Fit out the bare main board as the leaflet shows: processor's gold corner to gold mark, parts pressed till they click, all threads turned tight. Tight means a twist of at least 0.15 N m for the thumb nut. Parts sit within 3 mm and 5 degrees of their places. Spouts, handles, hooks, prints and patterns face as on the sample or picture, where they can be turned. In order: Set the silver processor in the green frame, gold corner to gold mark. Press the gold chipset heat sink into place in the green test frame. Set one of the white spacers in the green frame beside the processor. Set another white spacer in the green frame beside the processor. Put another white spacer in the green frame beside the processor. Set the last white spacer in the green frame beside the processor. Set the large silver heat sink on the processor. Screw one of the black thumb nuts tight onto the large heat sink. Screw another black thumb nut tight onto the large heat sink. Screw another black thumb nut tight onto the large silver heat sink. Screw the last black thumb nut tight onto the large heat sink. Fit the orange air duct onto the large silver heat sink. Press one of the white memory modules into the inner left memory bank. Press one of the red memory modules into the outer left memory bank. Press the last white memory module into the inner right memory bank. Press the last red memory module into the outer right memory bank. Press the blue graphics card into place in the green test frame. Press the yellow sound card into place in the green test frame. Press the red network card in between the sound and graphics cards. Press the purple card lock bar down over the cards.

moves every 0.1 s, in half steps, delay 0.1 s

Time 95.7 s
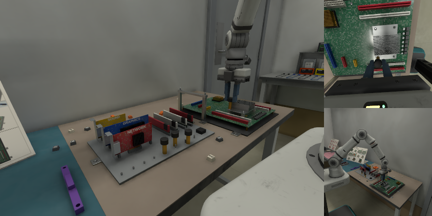C518 R569549411500600501555501417022e566421350

R502504500500622500500
R502504500500622500500
R502504500498622500500
R502504500498622500500
R502504500498622500500
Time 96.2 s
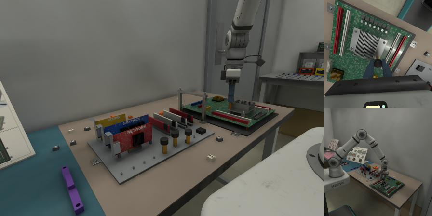C518 R569549411500600501449501414022e566421350

R502504500498622500500
R502504500498614500510
R502504500498572500508
R500504500498528500500
hold
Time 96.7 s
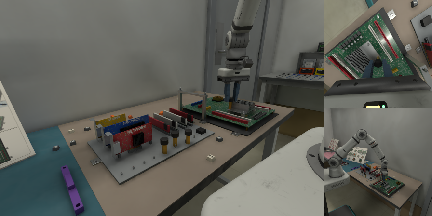C518 R569549411500600501401500484030e566421350

R500498498500492500500
R500498498500450500500
R500500500500406500500
R500500500500384502500
R500500500500380502500
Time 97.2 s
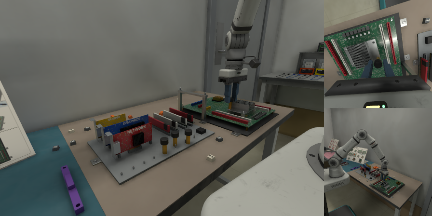C518 R569549411500600500419500442030e566421350

R500500500502380500500
R500500500502378500500
R500498500500378500500
R502498500500380500500
R500500500500380500500
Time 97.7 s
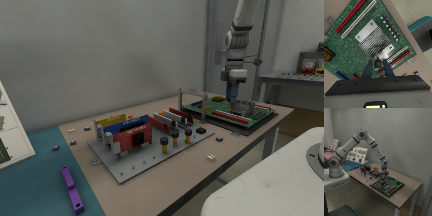C518 R569549411500600501506501400030e566421350

R500500500500380500500
R500500500500380502500
R500500500500380502500
R500500500500378500500
R500500500500378500500
